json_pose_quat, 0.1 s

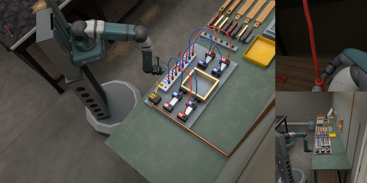R 582 -72 602, 61 41 -67, 55 -84 -1, 3, tips 19 32 108, 18 56 109, 6 43 68. Base. Camera 326 -1014 2100, -3 50 -87, 96 -22 -16
{"arm": {"position": [0.582, -0.072, 0.602], "rotation": [0.122, -0.877, -0.260, -0.385], "gripper": 0.003, "thumb": [0.019, 0.032, 0.108], "index": [0.018, 0.056, 0.109], "middle": [0.006, 0.043, 0.068]}, "base": [0.000, 0.000, 0.000]}

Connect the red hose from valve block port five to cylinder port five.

{"arm": {"position": [0.573, -0.059, 0.651], "rotation": [0.131, -0.881, -0.274, -0.363], "gripper": 0.000, "thumb": [0.020, 0.054, 0.093], "index": [0.024, 0.032, 0.091], "middle": [0.006, 0.043, 0.066]}}
